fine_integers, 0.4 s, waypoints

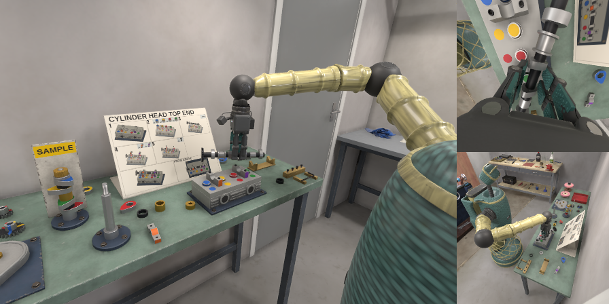R 698 -138 143, 0 1 -100, 86 -51 0, 30. Base. Camera 90 432 456, 71 -61 -35, -64 -77 5
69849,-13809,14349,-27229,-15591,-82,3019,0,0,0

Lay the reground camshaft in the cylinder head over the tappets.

67953,-8553,13689,-22951,-21354,-176,36,5,0,-2
